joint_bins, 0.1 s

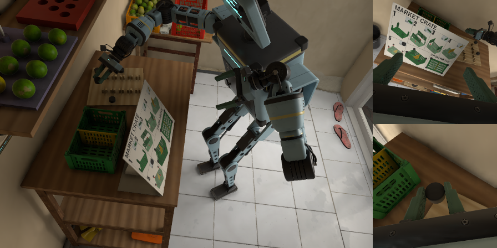R joints 103 57 -92 88 -117 26 26, 691 -317 156, 77 29 -57, 36 -93 1, 33. L joints 103 60 -22 141 96 -94 -121, 365 209 444, 66 -45 -61, -42 -89 20, 110. Torso joints 436. Base. Camera 847 789 1145, -34 -54 -77, -90 43 10

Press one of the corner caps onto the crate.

129 116 127 123 113 134 146 53 128 128 128 128 128 128 128 255 128 128 128 128
